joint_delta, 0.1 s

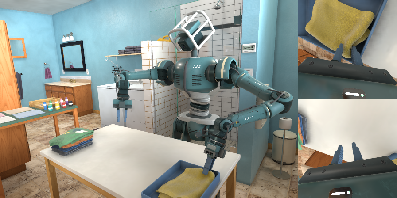R joints 86 62 -92 114 78 -79 14, 447 -265 1028, 18 1 -98, -64 76 -11, 28. L joints 43 61 -65 104 54 -53 137, 488 280 897, 41 -17 -90, -91 -7 -41, 26. Torso joints 495. Base. Camera 1231 593 1382, -76 -62 -20, -62 78 -5

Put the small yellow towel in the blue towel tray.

L506519508528508480505504 B500500500
